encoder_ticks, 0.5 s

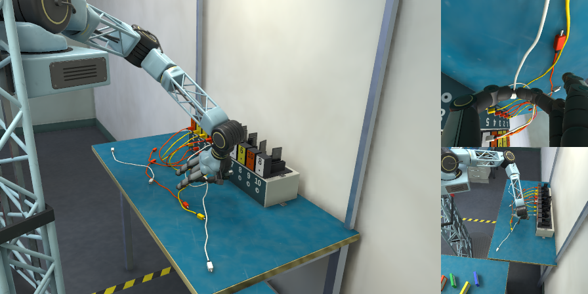R joints -25 104 -53 106 -52 -91 -55, 592 -84 864, 22 49 -84, -78 61 16, 6, tips 0 -17 158, 30 102 173, 0 13 160, -30 102 173. Torso joints 842. Camera -370 -868 1493, 74 56 -37, 61 -79 4
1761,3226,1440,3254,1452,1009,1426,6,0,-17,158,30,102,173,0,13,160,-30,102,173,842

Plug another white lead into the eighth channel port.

1786,3167,1492,3306,1514,1067,1561,0,0,-8,153,30,94,176,0,0,154,-30,95,176,842
